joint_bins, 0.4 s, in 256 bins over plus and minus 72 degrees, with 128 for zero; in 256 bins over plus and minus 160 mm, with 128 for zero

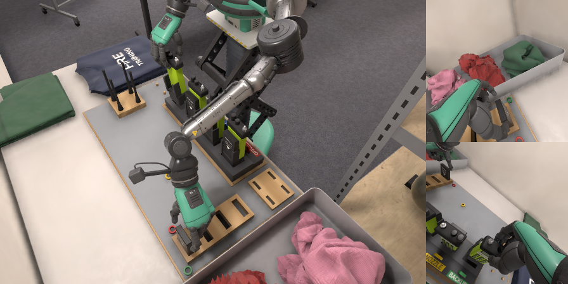R joints 99 10 -90 113 61 -89 98, 369 124 227, -8 6 -99, 99 12 -7, 26, tips 15 26 124, 21 67 126, 4 67 125, -12 67 122, -28 63 109. L joints 94 51 -112 51 63 -63 110, 614 580 118, 26 -1 -96, 2 -100 1, 45, tips 15 -5 122, 15 -88 123, 7 -43 74, -10 -40 66, -21 -39 60. Torso joints 290. Base. Camera 698 825 786, -35 -51 -79, -82 57 0

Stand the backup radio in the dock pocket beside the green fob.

127 125 127 127 128 123 138 30 128 128 128 128 128 128 128 128 128 128 128 128 128 128 128 128 128 128 128 128 128 128 121 128 128 128 128 128 128 128 128 128 128 128 128 128 128 128 128 128 128 128
